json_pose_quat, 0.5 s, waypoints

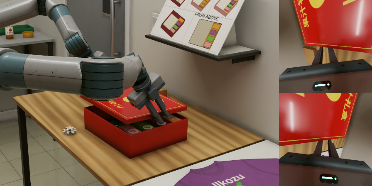R 646 -372 125, 57 6 -82, 82 2 57, 21. L 628 -26 125, 57 1 -82, -82 -6 -57, 21. Base. Camera -214 -1501 714, 53 78 -33, 83 -55 2
{"right": {"position": [0.646, -0.372, 0.125], "rotation": [0.195, 0.660, 0.688, 0.228], "gripper": 0.021}, "left": {"position": [0.628, -0.026, 0.125], "rotation": [0.207, -0.694, 0.655, -0.215], "gripper": 0.021}, "base": [0.000, 0.000, 0.000]}

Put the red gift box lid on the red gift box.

{"right": {"position": [0.645, -0.387, 0.123], "rotation": [0.196, 0.659, 0.688, 0.231]}, "left": {"position": [0.626, -0.046, 0.123], "rotation": [0.206, -0.695, 0.654, -0.216]}}
